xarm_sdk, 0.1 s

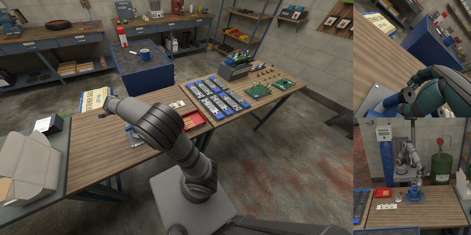R 526 185 131, -2 0 -100, 96 -29 -2, 38, tips 13 14 104, 20 65 105, 6 65 105. Base. Camera 7 125 659, 56 -28 -78, -45 -89 0
arm.set_servo_cartesian([526.0, 184.9, 131.4, -179.1, 0.2, 72.9])
arm.set_gripper_position(402)
arm.move_thumb(12.8, 14.0, 104.4)
arm.move_index(19.9, 64.7, 105.5)
arm.move_middle(5.7, 64.6, 105.2)
base.move(0.0, 0.0, 0.0)

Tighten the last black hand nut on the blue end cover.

arm.set_servo_cartesian([525.4, 184.8, 132.1, -179.8, 0.0, 103.4])
arm.set_gripper_position(403)
arm.move_thumb(12.9, 14.0, 104.4)
arm.move_index(19.9, 65.3, 105.4)
arm.move_middle(5.7, 64.5, 105.3)
base.move(-0.1, -0.1, 0.0)
